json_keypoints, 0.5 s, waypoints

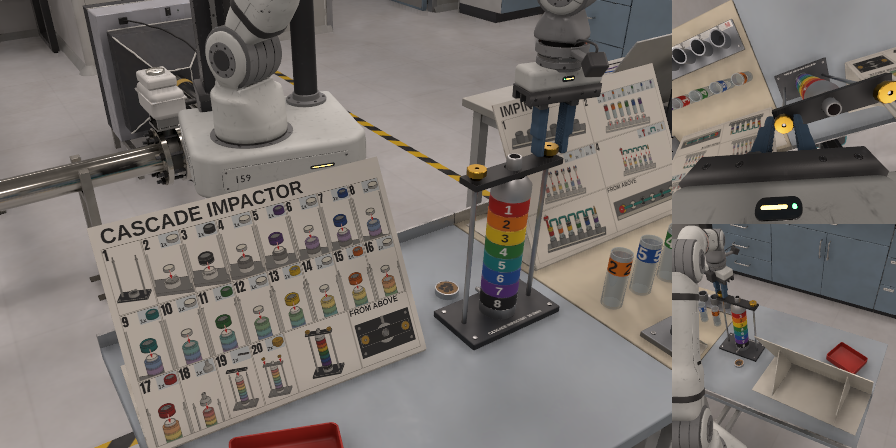R 538 358 282, 1 1 -100, -3 -100 -1, 27. Base. Camera 1304 -193 683, -83 24 -51, 30 95 -3
{"arm": {"points": [536.5, 356.8, 401.8, 538.3, 381.3, 282.0, 537.1, 334.3, 281.6]}, "base": [0.0, 0.0, 0.000]}

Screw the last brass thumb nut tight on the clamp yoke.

{"arm": {"points": [537.0, 357.0, 401.1, 539.0, 395.6, 281.5, 536.6, 320.7, 280.8]}, "base": [0.2, 0.0, 0.000]}
